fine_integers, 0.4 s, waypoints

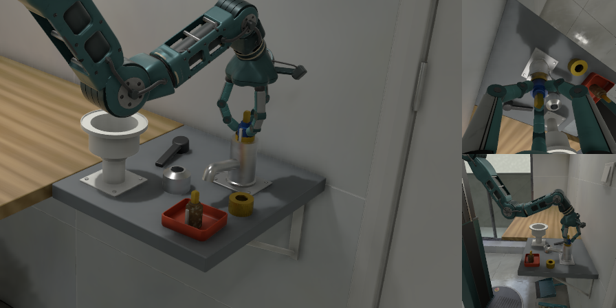R 584 8 1006, 0 0 -100, -98 -20 0, 24, tips 0 -20 151, 17 10 151, -18 11 152. Base. Camera -416 -964 1606, 64 64 -43, 73 -68 8
58422,767,100627,24334,-19845,-12,2357,0,-1960,15127,1696,979,15149,-1825,1054,15181,0,0,0

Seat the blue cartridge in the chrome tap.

58439,770,100475,24339,-19850,2,2218,0,1125,13149,-2004,-1121,12050,2029,-1220,11845,7,0,0
